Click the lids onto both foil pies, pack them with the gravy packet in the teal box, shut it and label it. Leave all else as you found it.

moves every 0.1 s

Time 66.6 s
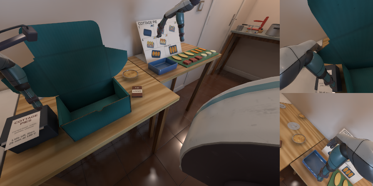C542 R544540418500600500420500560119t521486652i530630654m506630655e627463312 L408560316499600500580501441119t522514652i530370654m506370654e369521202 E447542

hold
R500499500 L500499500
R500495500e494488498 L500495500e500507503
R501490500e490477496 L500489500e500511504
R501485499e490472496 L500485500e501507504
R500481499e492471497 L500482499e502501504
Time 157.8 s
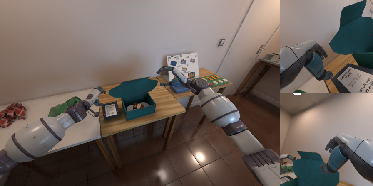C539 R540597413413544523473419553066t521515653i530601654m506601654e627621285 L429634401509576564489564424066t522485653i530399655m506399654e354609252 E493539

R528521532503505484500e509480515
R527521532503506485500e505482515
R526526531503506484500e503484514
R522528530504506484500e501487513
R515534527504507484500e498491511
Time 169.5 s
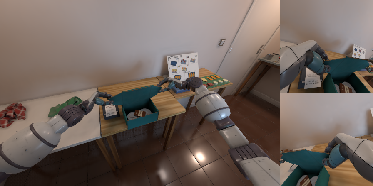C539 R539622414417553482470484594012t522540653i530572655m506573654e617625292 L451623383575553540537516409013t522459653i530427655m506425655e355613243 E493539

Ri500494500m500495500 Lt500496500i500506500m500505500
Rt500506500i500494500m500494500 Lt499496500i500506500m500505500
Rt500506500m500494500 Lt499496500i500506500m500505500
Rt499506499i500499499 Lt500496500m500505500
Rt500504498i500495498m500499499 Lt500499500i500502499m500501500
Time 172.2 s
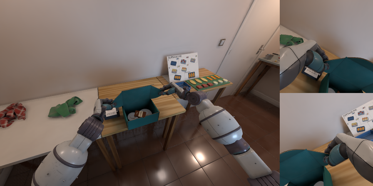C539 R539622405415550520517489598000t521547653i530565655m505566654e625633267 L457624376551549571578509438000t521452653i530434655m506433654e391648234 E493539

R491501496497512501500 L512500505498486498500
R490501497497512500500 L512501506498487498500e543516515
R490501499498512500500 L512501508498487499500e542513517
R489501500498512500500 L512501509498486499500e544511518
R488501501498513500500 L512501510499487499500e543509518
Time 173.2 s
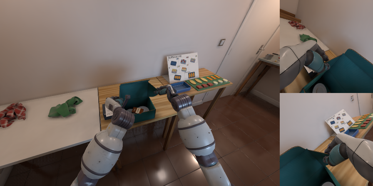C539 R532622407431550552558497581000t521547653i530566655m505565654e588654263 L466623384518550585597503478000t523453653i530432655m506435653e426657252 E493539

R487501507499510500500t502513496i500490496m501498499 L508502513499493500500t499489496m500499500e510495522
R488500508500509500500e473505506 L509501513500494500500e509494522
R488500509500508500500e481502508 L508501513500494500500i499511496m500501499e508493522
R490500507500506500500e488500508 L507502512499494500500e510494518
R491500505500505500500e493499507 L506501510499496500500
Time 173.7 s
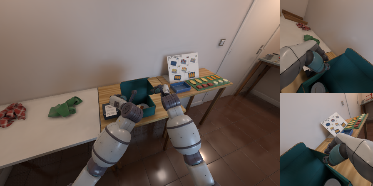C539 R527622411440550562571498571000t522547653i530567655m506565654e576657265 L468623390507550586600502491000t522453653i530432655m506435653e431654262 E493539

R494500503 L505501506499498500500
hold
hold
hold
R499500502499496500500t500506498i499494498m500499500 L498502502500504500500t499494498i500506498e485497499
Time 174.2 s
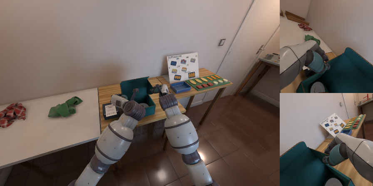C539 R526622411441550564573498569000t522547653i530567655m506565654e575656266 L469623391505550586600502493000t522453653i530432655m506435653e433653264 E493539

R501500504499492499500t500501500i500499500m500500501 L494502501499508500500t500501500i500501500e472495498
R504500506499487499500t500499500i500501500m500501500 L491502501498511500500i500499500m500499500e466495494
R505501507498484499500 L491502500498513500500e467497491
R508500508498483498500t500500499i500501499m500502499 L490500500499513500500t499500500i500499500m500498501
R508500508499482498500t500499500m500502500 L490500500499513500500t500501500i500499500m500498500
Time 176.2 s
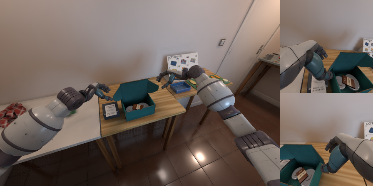C539 R542613422434574491470484594066t521515653i530601655m506601655e622613300 L448614389559573535538513408067t521486653i530399655m506399655e358611256 E493539

R498498513509487494500 L492498515504514511500
R498497514509487494500 L492498514504514511500
R497498514509487494500 L493497514504514511500
R497498513509487494500 L493497514504515512500
R498498513509487493500 L493498515504515512500
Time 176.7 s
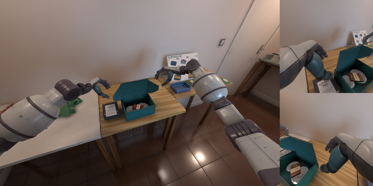C539 R541612429445583490446474580066t521515653i530601655m506601655e614607311 L444613396551582525509524403067t521486653i530399655m506399655e354600263 E493539

R498498513509488493500 L493498515504514511500
R498498512508488494500 L493498514504513510500
R498498509506490495500 L494498510504511509500
R499497507505493497500 L496498507503508506500
R500499503503497498500 L498499504501504503500e499492505
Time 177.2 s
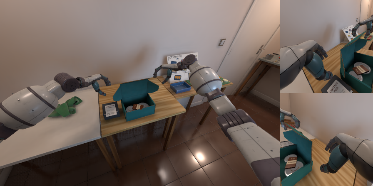C539 R540611434455589492429470564066t521515653i530601655m506601655e608601319 L440613401541589521483530406067t521486653i530399655m506399655e354592269 E493539

hold
hold
hold
R499500500
hold
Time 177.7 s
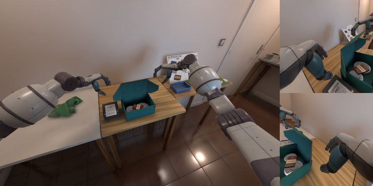C539 R540611435456589492429470564066t521515653i530601655m506601655e607601320 L440613402540589521482530406067t521486653i530399655m506399655e353591270 E493539

hold
R499500500
hold
hold
hold
R493502498 L508502501
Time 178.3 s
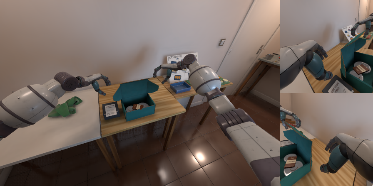C539 R540611435456589493429470564066t521515653i530601655m506601655e607601320 L440613402540589521482530406067t521486653i530399655m506399655e353591270 E493539

R484503495501499500500 L517504503501500501500
R475505491 L526506504502499501500
R471505488502499501500 L530505505
R472505487502499501500 L530504504502499501500
R476504487502499501500 L526504503502499501500
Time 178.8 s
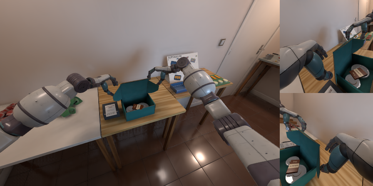C539 R527614429455589494428468561066t521515653i530601655m506601655e605606317 L454615404539589524482532407067t521486653i530399655m506399655e360596276 E493539

R479502487 L524504501
R480503486501500501500 L523503501502500500500
R480503486502500501500e502508492 L523502501502500501500
R481503485 L523502500502500501500
R484502487501500501500t502501500 L522502500t501499500
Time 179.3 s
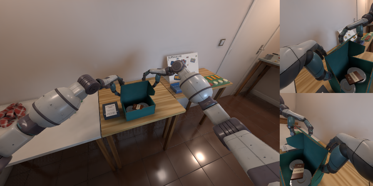C539 R516615422455589497428466560067t519514653i530601655m506601655e605611314 L466617405538589526482535408068t520487653i530399655m506399655e367602281 E493539

R486503489501500501500 L518503500501500500500
R491501494 L510501501t502498500
R496501497t503502500
Lt503497500
Rt504502500
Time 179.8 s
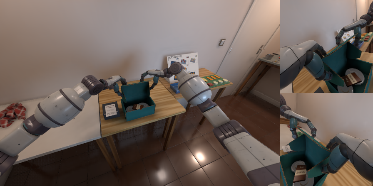C539 R513616420454589497428465560066t520515653i530601655m506601655e605613313 L470617405538589527482535408068t521486653i530399655m506399655e369604282 E493539

hold
R500501498501500501500 L501501498502500501500t502497500
R502503494505500502500 L503503493505500502500
R504506488509500504500 L505507488509499503500
R506509483513500505500t503500501 L506510484514499504500t502497501e499521479
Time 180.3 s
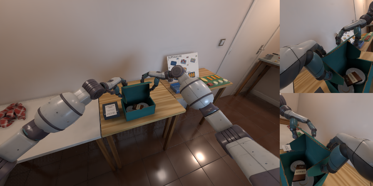C539 R514617417451587505429457556065t522515653i530601655m506601655e607616308 L471619402534587535481543412066t521485653i530399655m506399655e369607279 E493539

R507511481517500506500 L507513482517500506500
R507512481518500507500 L506514482518500506500
R507512482518500507500 L505514484518499506500t502500500
R507512484518500507500t501501500 L504516485519499506500
R507513485518500507500 L504516486519500506500t501501500
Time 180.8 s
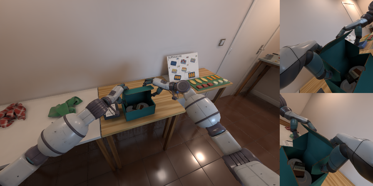C539 R518622409442574532436433538066t523515654i530602655m506601655e612631288 L473625394525574562475567430065t523483654i530397655m506399655e372623264 E493539

R508515486517499507500t500501500 L503517487518500506500t500501500i500502500
R508515488516499506500 L501516489517499506500t500502500
R506513491513500505500t499500500 L501513491514499505500
R504509495509500503500 L500510494509499503500i500503500e515520478
R502504498 L498509497505500502500
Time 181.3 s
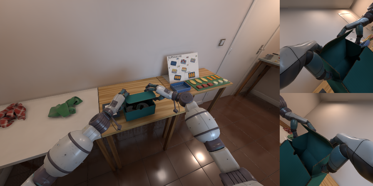C539 R520627404436560548442421520067t522514654i530602655m506601655e605643274 L473631390520560578469579447067t522485654i530398655m506399655e381638248 E493539

R501502500t500501499i500498499 L497510499
L498510500500500500500t500500499
L499508500
Rt500502500i500501501 L499506500i500504500
Ri500501501 Lt500502500
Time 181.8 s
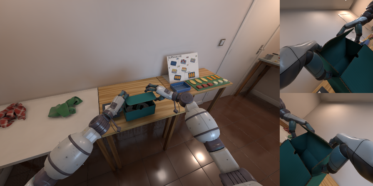C539 R521628404436560548442421520067t521514653i530601654m506601655e605644274 L473633390520559578468579448065t522483652i530396655m506399655e382640245 E493539

Li500506500
Lt500504501
R502499501t501503500 Lt500505501
R509496503 L500504501i500507500
R516490504499502500500 L500505501t500506501
R519480503496504498500 Li500507499
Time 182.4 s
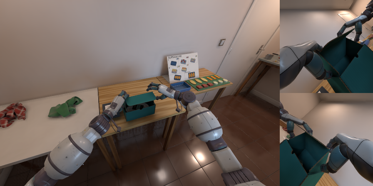C539 R525625405437561548442422522064t522516653i530601655m506601655e607642274 L473633390520559578468579448063t521482653i530398655m506399655e383640245 E493539

R517472500492506495500t500499500 L499506501t500507500
R511466496489508493500 Lt500509500
R503467493488510492500
R495471491488510492500 Lt500510500
R488478489488510492500t500499500 L499506501t500511500i501504500
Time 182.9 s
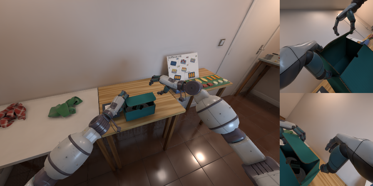C539 R528610402454578542438437547065t522516653i530601655m506601655e625627279 L473633390520560578468579448062t521482653i530400654m506399655e382640246 E493539

R483483489488511492500 Lt501512500
R480486489488512492500
R478487488488512492500 Lt501514500
R478489488488512492500 Li500503500
R476491488488511492500 Lt501515500
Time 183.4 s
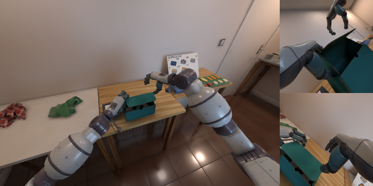C539 R518604394474592531443460571066t522515653i530601655m506601655e619624291 L473633390520559578468579448062t521482653i531400654m506399655e383640245 E493539

R474496489488511492500 Lt501516500i499503500
R470502489488511492500
R467509489489511491500 Lt501517500
R466514489490511491500 Li500502501
R469518491491510493500 Lt501518500
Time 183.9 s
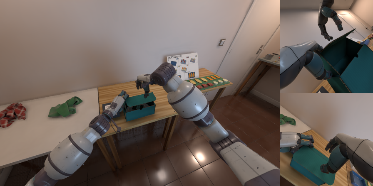C539 R503608387492599515455484588066t522515653i530601655m506601655e601623306 L473633390520559578468579448063t521482653i530400655m506399655e383640245 E493539

R479520494495506496500 Lt501519500
R489520498500503498500 Li500501500
R496522501503501500500 Lt501520499
R498521504505500502500 Li500500499
R498521508506499502500 Lt501521499
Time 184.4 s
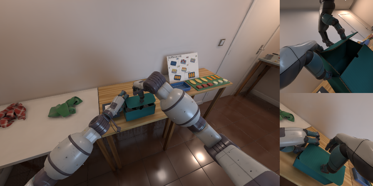C539 R498619387494598517459482589066t522514653i530601655m506601655e596628304 L473633390520559578468579448063t521483653i530400655m506399655e382640245 E493539

R496519512505499502500
R495517515503500501500 Lt501511500i500502500m500501500
R494515516502500501500 Lt500502500m500502499
R495515515t499502501 Lt501498500i500505500m500503500
R496515511t499504501 Lt501501500i500505500m500502500
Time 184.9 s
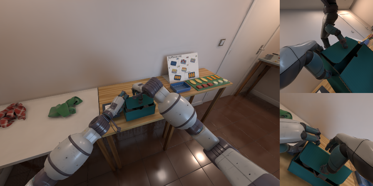C539 R496627394493598520459479589070t522511653i530601655m506601655e595631301 L473634389520560578468579448058t521479653i530402655m506401654e383640245 E493539

R498517505500500500500 L500504502t500501500i500506500m500503500
R500518500499500500500t500506500e503502495 Li500505500m500504500
R502517497498500499500 Lt500504501i500496500m500498500
R502514497t501502500i500498500m500499500 Lt500503501i500498500m500500501
R501512498t500505500i500495500m500496500 Lt501507501i500494500m500496500
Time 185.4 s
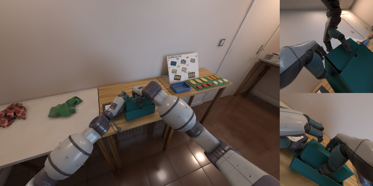C539 R496633393493598519459480589070t521512654i530601655m506602654e596632299 L473634390520560578468579448055t521478653i530403655m506402655e383640245 E493539

Lt501510500i500496500m500497500
Ri500497500 Lt501512500
Lt501512500
Lt501510501i500502500m500502500
L499500501t501515500i500499500m500499500
L498494500t502518500i500497500m500497500
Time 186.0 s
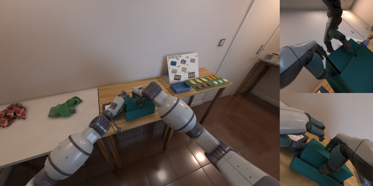C539 R496634393493598520459479589069t521511654i530600655m506601654e596633298 L473634390520559578468579448060t521481653i530400655m506400655e383640245 E493539

R500505501497500499500t500503500i500499500m500499500 L490492497t502518500
R500505500495500499500t500499500i500501500m500501500 L478494493t501514500
R500506499495500498500 L468496490t499500500
R501508497495499498500 L464497488t499492500
R501509496495499498500t500499500i500502500m500501500 L469498489t499491500
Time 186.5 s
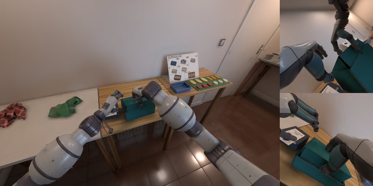C539 R497635392494599515458484589072t521510654i530601655m506603654e596632299 L461630385519559578468579448078t522494653i530397655m506396655e373634239 E493539

R501509495495500498500i500502500m500502500 L477499492t499494500
R501508494t500495500i500507500m500507500 L487499496t500497500
R502511494499500500500t500492500i500513500m500512501 L495501498
R501510495i500514499m500512500 L499501500t500499500
R501506498500500500500i500508499m500511500
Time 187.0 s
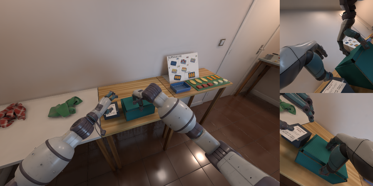C539 R497639390495599513458487590091t521503654i530615655m506614654e597633297 L454630383520560578468579448072t521488653i530397655m506396655e369631234 E493539

Rt500499499i500501500
Ri500497500
Rm500500501
Ri500498500m500499501
Rm500498501
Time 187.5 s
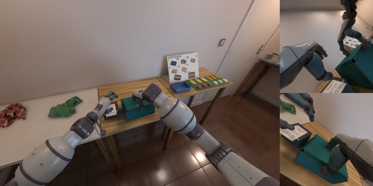C539 R497639389495599513458487590095t521502653i530615654m506620655e597633297 L454630383519559578468579448072t521488653i530397655m506396655e369631234 E493539

R501503500m500497500 L500502499
Rm500495500
R501503499m500495500
Rm500494500
Rm500493500
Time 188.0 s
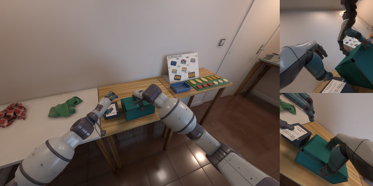C539 R498639389495599513458486590095t521502653i530615654m506619654e597633296 L454630383519560578468579448072t521488653i530397655m506396655e369632234 E493539

R501503500m500492500
R501504500i500499501m500491501
R501505500m500492501
R501506500
R501506499
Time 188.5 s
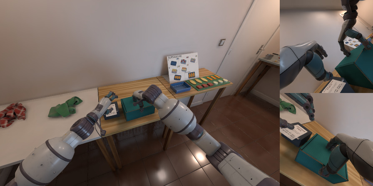C539 R498641390495599513458486590091t521502653i530614655m506613655e597634296 L454630383519560578468579448072t521488653i530397655m506396655e369632234 E493539

R500505499i500500499
R500505500m500497500
R500506500
R501507499i500501500m500498500
R501509499m500499500
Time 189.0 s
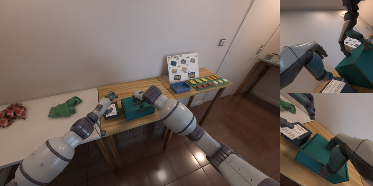C539 R498642390495599514458485590091t521502653i530614654m506613654e598634296 L454630383519560578468579448072t521488653i530397655m506396655e369632234 E493539

R500510500
R500510500
R500500501499500500500
R500500501498500499500m500499502
hold
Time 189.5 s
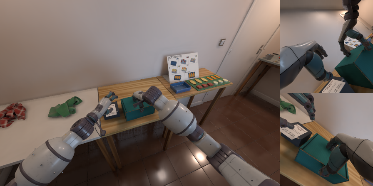C539 R498641389495599515458485590091t521502653i530614654m506612654e598634295 L454630382519560578468579448072t521488653i530397655m506396655e369632234 E493539

hold
Rm500502501
Rm500502501
R500500500498500500500 Lt500498500i500502500m500502500
R500493500m500503500 Lt500494500i500505500m500506500
